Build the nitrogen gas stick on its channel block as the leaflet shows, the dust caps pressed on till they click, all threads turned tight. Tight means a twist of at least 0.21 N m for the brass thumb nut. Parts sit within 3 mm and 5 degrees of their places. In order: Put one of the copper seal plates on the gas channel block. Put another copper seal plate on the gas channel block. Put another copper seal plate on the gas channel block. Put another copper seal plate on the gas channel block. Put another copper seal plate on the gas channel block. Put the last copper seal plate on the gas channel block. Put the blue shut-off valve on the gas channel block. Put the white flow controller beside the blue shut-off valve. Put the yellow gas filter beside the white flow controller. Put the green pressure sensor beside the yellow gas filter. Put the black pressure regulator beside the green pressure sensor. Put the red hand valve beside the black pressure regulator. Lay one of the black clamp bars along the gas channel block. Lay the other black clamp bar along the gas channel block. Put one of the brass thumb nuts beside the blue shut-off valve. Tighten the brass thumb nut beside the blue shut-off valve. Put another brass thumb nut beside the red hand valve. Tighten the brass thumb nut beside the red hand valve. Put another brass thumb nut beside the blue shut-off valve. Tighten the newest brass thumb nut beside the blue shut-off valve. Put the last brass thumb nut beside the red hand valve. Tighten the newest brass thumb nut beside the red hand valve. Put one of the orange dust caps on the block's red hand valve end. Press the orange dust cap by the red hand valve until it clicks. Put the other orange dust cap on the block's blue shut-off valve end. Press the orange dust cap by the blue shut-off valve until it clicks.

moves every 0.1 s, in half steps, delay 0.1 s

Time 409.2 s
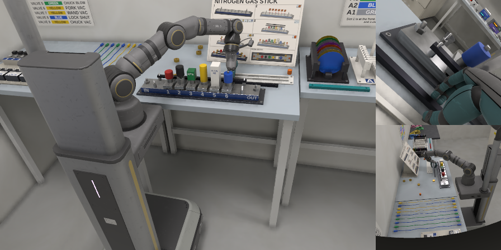C539 R530666527503600503469504405021t513523605i518556606m503557605e471605507

R503494509
R502496508
hold
hold
hold
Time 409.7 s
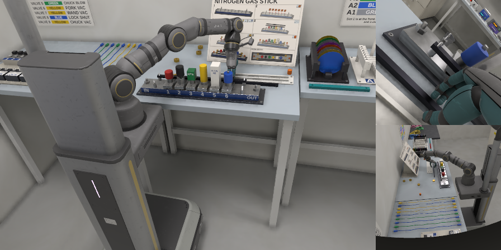C539 R530666528503600503469504405021t513523605i518557606m503557605e472607507

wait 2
Rt500503500i500498500
Rt501510497i500494498m500497499
Rt500503500i500497500m500498500
Rt500505499i500496499m500499500
R500498500t500503499
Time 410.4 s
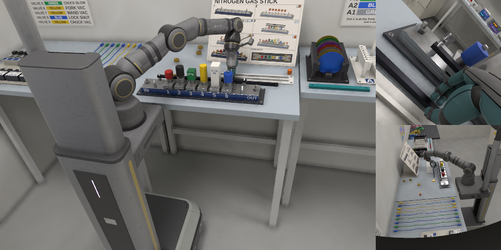C539 R530666528503600503469504405013t513528604i518553605m503555605e472607507

R500496500t500505499i500496499m500499500
R502494501t500496501i500501501m500498500
R501490503
R501492503
R501494503
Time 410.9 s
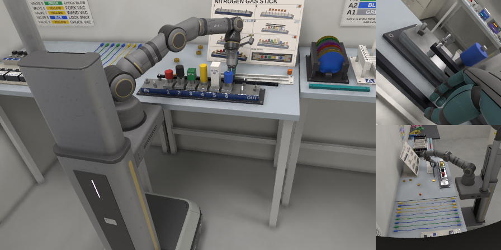C539 R531665529503600503469504405013t513527604i518552606m503553605e472607507

hold
hold
hold
R501498506
R503500509
R503502509
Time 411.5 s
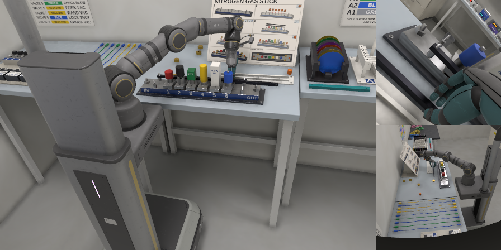C539 R531664529503600503469504405014t513526604i518553606m503553605e472608508

hold
R501504503
hold
R500502500
hold
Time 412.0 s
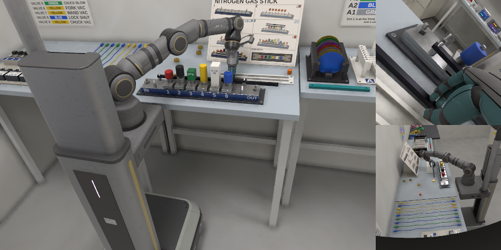C539 R531665530503600503469504405014t513526604i518553606m503553605e473611508

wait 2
R500502500
R499502497
R499502494
R499502494
R497502493i501502500
R498502492i501503500
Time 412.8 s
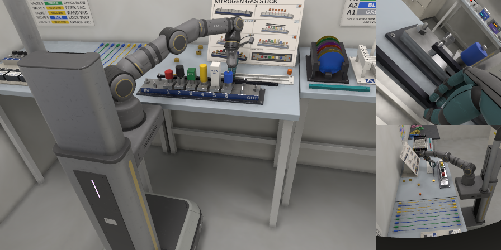C539 R531665529503600503469504405013t513526604i517551605m503553605e472609508

R497502491i501504500
R497504491m500501501
R497504491i500501500
R498504492i499499501m500503502
hold
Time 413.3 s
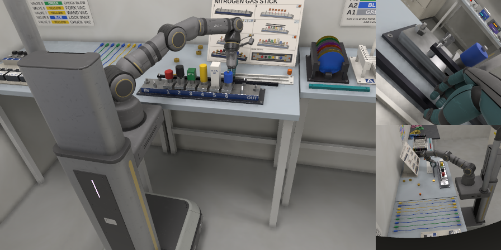C539 R530665527503600503469504405014t513526604i518554605m503551604e472605507

Rm500503502
R500500500
Rm500499499
hold
Ri500499499
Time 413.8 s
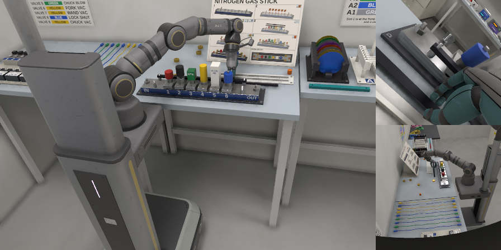C539 R530666527503600503469504405015t513526604i518553606m503554606e472605507

hold
hold
R497502498
R493506496500498500500
R491508492
R493508493
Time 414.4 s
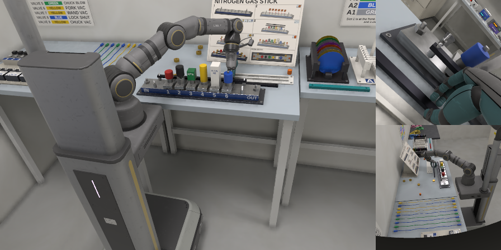C539 R530666527503600503469504405014t513526604i518552605m503553605e471604507

R496506492
R497504493
R497506493
R499508494
R499508497
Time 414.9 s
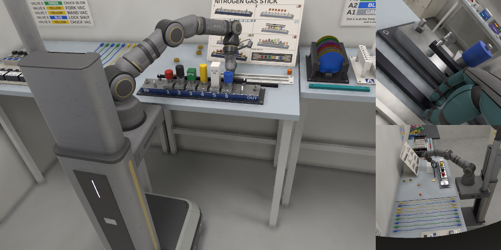C539 R529668525503600503470504405015t513525605i518552605m503553605e470601506

R500508500t500501500
hold
R500504500
Ri500501501
Rt499501500
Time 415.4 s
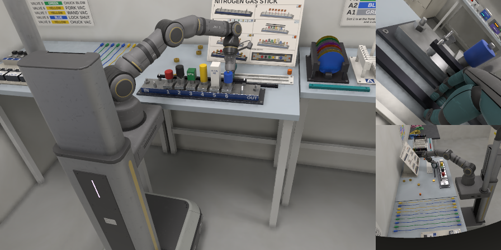C539 R529669525503600503470504405014t513526605i518552605m503553605e470601506

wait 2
Rt500505500i500497500m500497500
Rt500506500i500495500m500496500
Rt500501500i501500500m500495500
Rt501504499i500498500m500500499
Rt501509497i500496498m500499499
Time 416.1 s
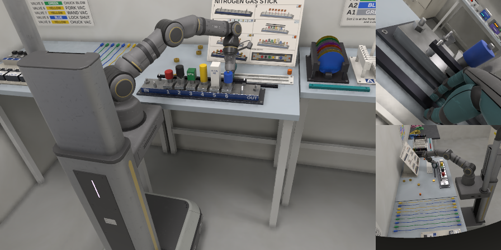C539 R529668524503600503469504405011t512526605i518551606m503550606e470601506

Rt501513496i499493498m500498499
R501504503
R501498503
R499492504
R499486504
R501478506
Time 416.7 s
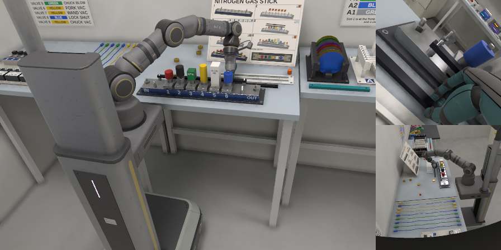C539 R529668525503600503469504405010t512529605i517551606m503551605e470601506

R501472506
R503466507
R502466508
R502470508
hold
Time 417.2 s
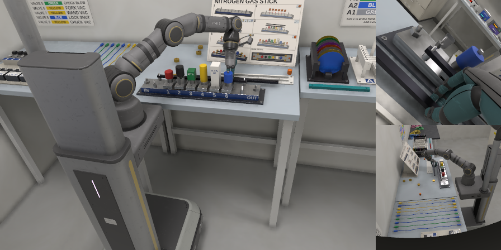C539 R529663526503600503470504405010t512529605i517551606m503551605e470601506

hold
hold
hold
R500468500
R500438500
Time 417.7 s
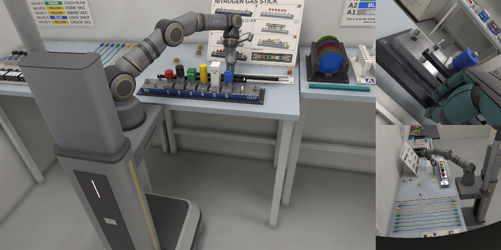C539 R529661527503600503470504405010t512529605i517551606m503551605e470601506

R500402500501498498500
R498386499503498499500
R492378494504498498500
R480378487504500498500t501510497i500492497m500496498
R457394471504500498500
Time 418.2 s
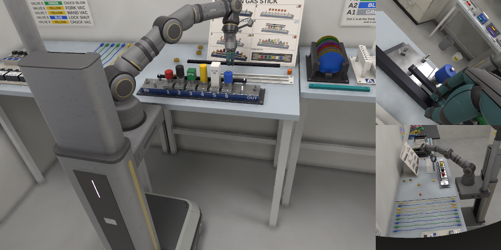C539 R529643526503600505470505405010t512529605i517551606m503551605e469597505

R433414456
R413442440503500499500
R401466432503500499500
R396484429503500499500
R394494428503500499500
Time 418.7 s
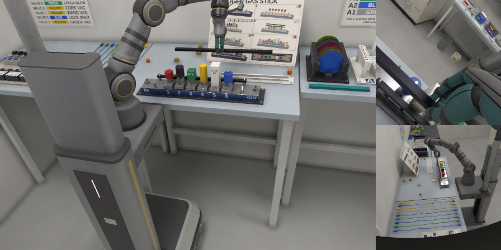C539 R516626518505600507471508405010t512528605i517550605m503551605e454576496

R393502429503500499500
R397512431504500501500
R407538438
R425566450503500499500
R453596469503500499500
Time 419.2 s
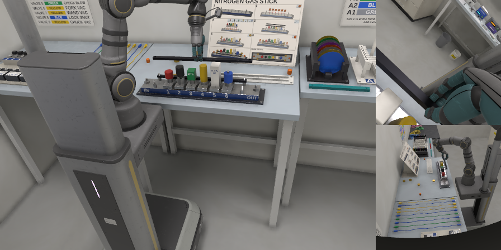C539 R495628503506599510471512405010t512528605i517550605m503551605e435563479

R478608490
R497600515
R508578532502500501500
R509544530
R507520519
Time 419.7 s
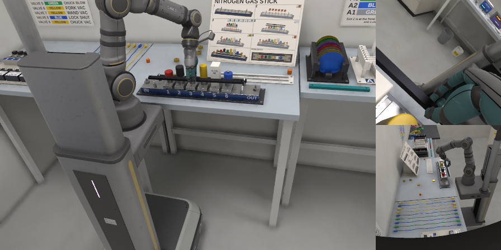C539 R489647501506599512471513405010t512528605i517550605m503551605e435563480

hold
hold
hold
R502498504
R503498507
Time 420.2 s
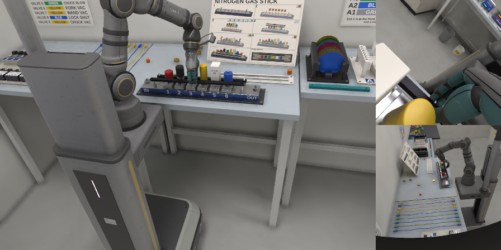C539 R490650504506599512471513405010t512528605i517550605m503551605e437564482

R502498511
R502498511498502499500
R502498508
hold
hold
